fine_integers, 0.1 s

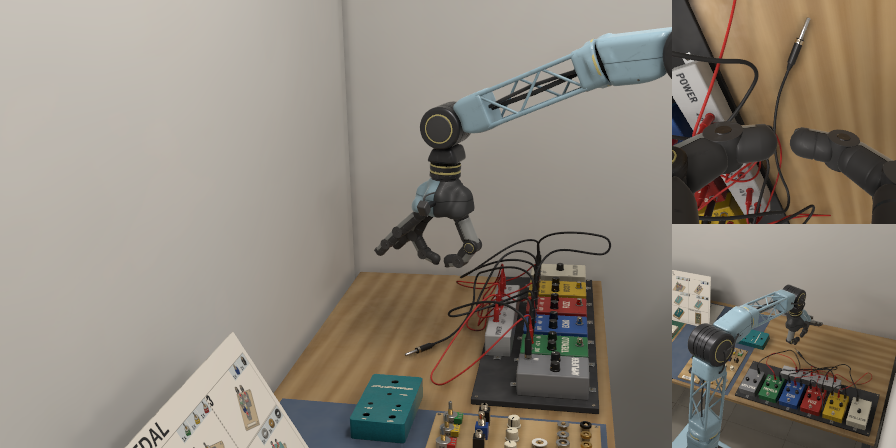R 734 -43 179, 6 -1 -100, 98 -18 6, 9, tips 0 -17 158, 30 125 157, 0 15 160, -30 121 160. Base. Camera 241 1500 722, 41 -87 -27, -91 -41 -5
73401,-4339,17941,23817,19747,570,873,0,-1733,15795,3034,12477,15681,0,1470,16016,-3034,12119,16016,0,0,0

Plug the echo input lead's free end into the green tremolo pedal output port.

75406,-2809,13940,25106,17670,764,498,0,-1604,15742,3034,12280,15879,0,1242,15912,-3034,12326,15816,9,-2,2
